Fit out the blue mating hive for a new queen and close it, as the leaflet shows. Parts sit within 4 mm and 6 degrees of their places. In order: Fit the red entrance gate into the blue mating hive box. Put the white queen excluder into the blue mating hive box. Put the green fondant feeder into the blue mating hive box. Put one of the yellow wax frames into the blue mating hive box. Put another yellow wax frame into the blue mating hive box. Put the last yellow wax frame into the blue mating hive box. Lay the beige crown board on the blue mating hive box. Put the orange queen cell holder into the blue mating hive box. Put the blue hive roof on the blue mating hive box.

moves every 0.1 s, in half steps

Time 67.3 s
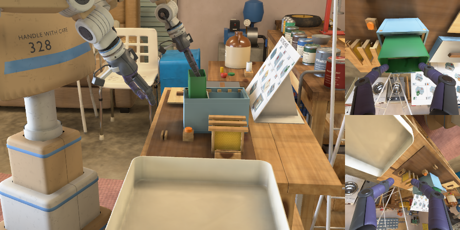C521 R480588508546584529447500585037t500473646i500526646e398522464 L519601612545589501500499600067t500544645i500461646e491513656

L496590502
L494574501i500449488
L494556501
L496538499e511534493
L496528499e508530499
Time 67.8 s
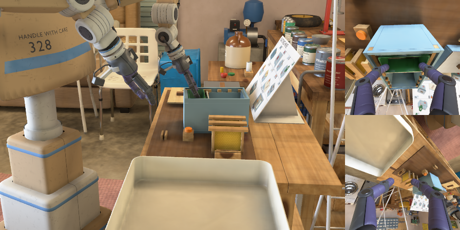C521 R480588508546584529447500585037t500473646i500526646e398522463 L519619612545589501500499600067t500545646i500462646e496524652

L497514500e504520501
Lt500537492
hold
hold
Lt500505500i500489500
Lt500498501i500498501
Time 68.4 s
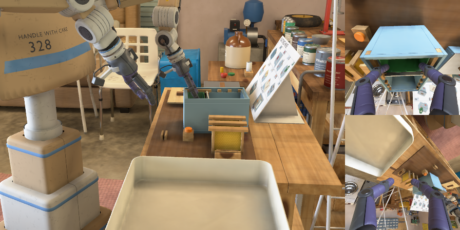C521 R480588508546584529447500585037t500473646i500526646e398522463 L519621612545589501500499600067t500545646i500462646e497527652

Lt500496500i500500501
Lt500493500i500501500
Lt500499500i500506500
Lt500497500i500510499
Lt500497500
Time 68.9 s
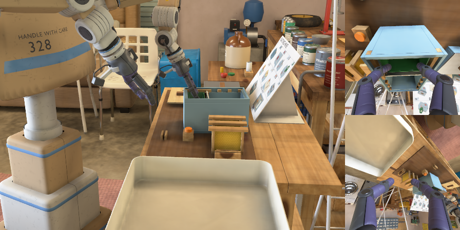C521 R480588508546584529447500585037t500473646i500526646e398522463 L519620612545589501500499600054t500540646i500469646e497527652

Li500496500
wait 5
Li500498500
L497500497
hold
hold
Li500497501
hold
L498498499t500494500i500505501
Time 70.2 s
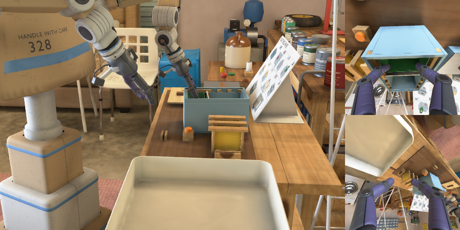C521 R480588508546584529447500585037t500473646i500526646e398522463 L519620612545589501500499600056t500537646i500464647e497527652

L498478499t500488500i500512500
L498454496t500491500i500508500
L499442479501500498500t500496499i500507498
L506444454501502496500t500497500i500504500
L512470418501504493500t500496499i500505499
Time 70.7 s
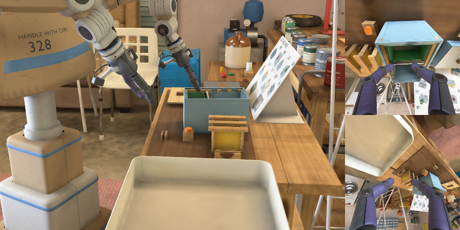C521 R479588508546584529447500585037t500473646i500526646e398522463 L520610607546589501501499600035t500527646i500475646e495520650

L518496389499504492500t500494499i500508498e499490392
L518512376499506492500t500499500i500502500
L519514371498506490500t500501501i500498501
L519512374498506490500
L518514379498506490500
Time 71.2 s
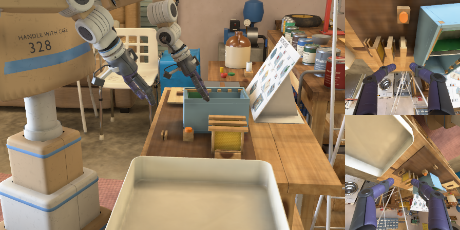C521 R480588507546584529447500585037t500473646i500526646e398522464 L525611580552586499504499600029t500524646i500478646e494522621

L520518385498506490500
L523522398498506490500e469534414
L524526435e478530444
L523528468498504496500e490526471
L516520493e499518492
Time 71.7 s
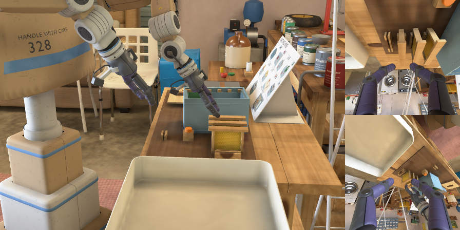C521 R479588507546584529447500585037t500473646i500526646e398522463 L532616555557582496508499600031t500524646i500477647e488530603

Le500506497
L500502503
L497502503498500499500
hold
hold
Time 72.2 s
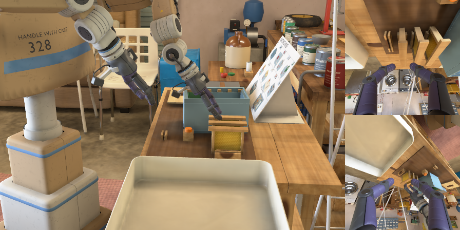C521 R479588507546584529447500585037t500473646i500526646e398522463 L533617555557582495509500600031t500524646i500477647e488531603

hold
L499500502
L506510502
L516526503500502500500
L525540504e506536502
L527542504e507546503
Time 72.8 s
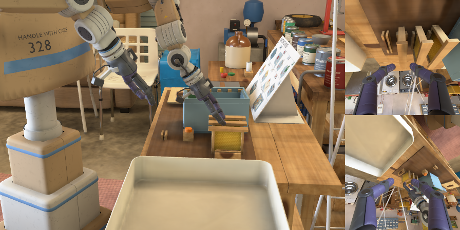C521 R479588507546584529447500585037t500473646i500526646e398522463 L537623555557582495510499600031t500524646i500477647e489535603

L523538503e506540499
L519532502e501528496
L513522500e499518494
L504514501e499508494
hold
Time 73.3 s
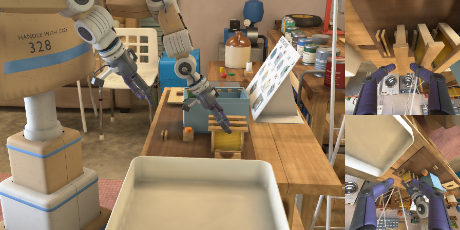C521 R479588507546584529447500585037t500473646i500526646e398522463 L541628555557582495510500600031t500524646i500477647e489542603

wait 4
L498502506
hold
hold
hold
Lt500495500i500505500
